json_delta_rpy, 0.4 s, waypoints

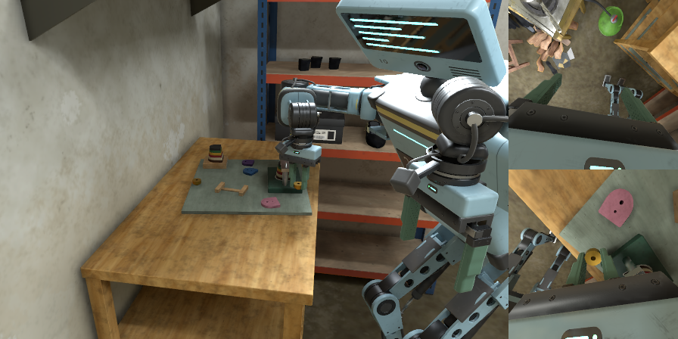R 400 -187 68, 1 1 -100, 70 -72 0, 26. L 429 418 244, 0 0 -100, 0 -100 0, 110. Base. Camera 786 801 575, -23 -89 -40, -97 25 0

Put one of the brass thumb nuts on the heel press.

{"right": {"position": {"x": 8.7, "y": -39.3, "z": 72.1}, "rotation": {"roll": -0.3, "pitch": 0.3, "yaw": 4.1}, "grip": 0.18}, "left": {"position": {"x": -0.2, "y": 0.0, "z": 0.0}}, "base": {"forward": -0.1, "left": -0.1, "turn_left": 0.0}}
